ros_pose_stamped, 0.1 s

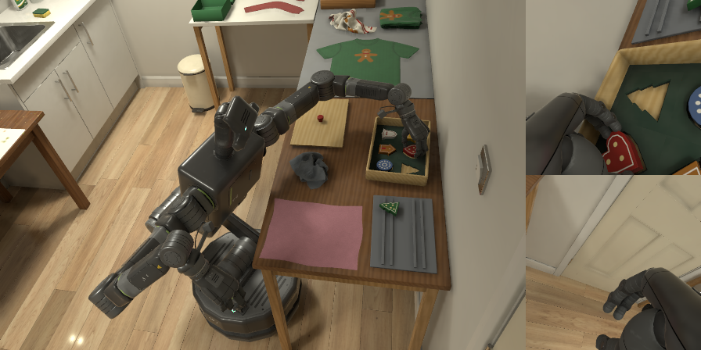R 388 -389 189, 0 0 -100, 100 8 0, 25, tips 15 26 125, 24 67 126, 6 67 125, -10 40 66, -21 39 59. L 555 511 36, 0 1 -100, -91 41 0, 47, tips 15 -14 124, 24 -76 126, 6 -76 125, -10 -43 56, -22 -42 51. Base. Camera 889 -725 1232, -47 52 -72, 82 55 -14
right_pose: {position: {x: 0.3882, y: -0.3887, z: 0.1893}, orientation: {x: 0.678, y: 0.735, z: -0.002, w: 0.000}}
right_gripper: {position: 0.0255}
right_thumb: {thumb_x: 0.0151, thumb_y: 0.0265, thumb_z: 0.1250}
right_index: {index_x: 0.0238, index_y: 0.0671, index_z: 0.1256}
right_middle: {middle_x: 0.0060, middle_y: 0.0668, middle_z: 0.1249}
right_ring: {ring_x: -0.0101, ring_y: 0.0401, ring_z: 0.0656}
right_little: {little_x: -0.0210, little_y: 0.0390, little_z: 0.0592}
left_pose: {position: {x: 0.5547, y: 0.5113, z: 0.0363}, orientation: {x: -0.545, y: 0.838, z: 0.002, w: 0.001}}
left_gripper: {position: 0.0467}
left_thumb: {thumb_x: 0.0153, thumb_y: -0.0143, thumb_z: 0.1244}
left_index: {index_x: 0.0237, index_y: -0.0760, index_z: 0.1257}
left_middle: {middle_x: 0.0062, middle_y: -0.0759, middle_z: 0.1251}
left_ring: {ring_x: -0.0101, ring_y: -0.0426, ring_z: 0.0559}
left_little: {little_x: -0.0220, little_y: -0.0420, little_z: 0.0507}
base: {forward: 0.0000, left: 0.0000, turn_left: 0.000}

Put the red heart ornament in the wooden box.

right_pose: {position: {x: 0.3883, y: -0.3887, z: 0.1893}, orientation: {x: 0.678, y: 0.735, z: -0.001, w: 0.000}}
right_thumb: {thumb_x: 0.0152, thumb_y: 0.0273, thumb_z: 0.1241}
right_index: {index_x: 0.0238, index_y: 0.0670, index_z: 0.1256}
right_middle: {middle_x: 0.0060, middle_y: 0.0670, middle_z: 0.1254}
right_ring: {ring_x: -0.0102, ring_y: 0.0402, ring_z: 0.0654}
right_little: {little_x: -0.0206, little_y: 0.0390, little_z: 0.0591}
left_pose: {position: {x: 0.5547, y: 0.5114, z: 0.0309}, orientation: {x: -0.545, y: 0.838, z: 0.002, w: 0.001}}
left_gripper: {position: 0.0319}
left_thumb: {thumb_x: 0.0161, thumb_y: -0.0291, thumb_z: 0.1224}
left_index: {index_x: 0.0226, index_y: -0.0677, index_z: 0.1246}
left_middle: {middle_x: 0.0062, middle_y: -0.0678, middle_z: 0.1233}
left_ring: {ring_x: -0.0106, ring_y: -0.0421, ring_z: 0.0565}
left_little: {little_x: -0.0216, little_y: -0.0420, little_z: 0.0505}
base: {forward: 0.0000, left: -0.0001, turn_left: 0.000}
